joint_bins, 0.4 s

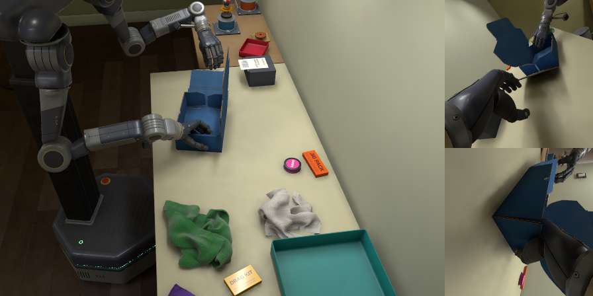R joints 88 22 -103 100 49 -46 -96, 488 -124 24, 72 -6 -70, 5 100 -4, 4, tips 12 37 123, 20 56 124, 5 57 125, -12 57 120, -27 56 109. L joints 65 29 -36 77 79 -98 -82, 452 298 79, 18 -37 -91, -41 81 -42, 56, tips 15 -11 124, 21 -82 126, 4 -82 125, -12 -83 122, -27 -85 110. Torso joints 616. Base. Camera 652 -1177 1034, -7 72 -69, 99 10 0

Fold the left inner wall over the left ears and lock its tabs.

128 128 128 128 128 128 128 0 128 128 128 128 128 128 128 128 128 128 128 128 128 128 128 122 130 130 103 137 132 106 149 128 128 128 128 128 128 128 128 128 128 128 128 128 128 128 128 128 128 128
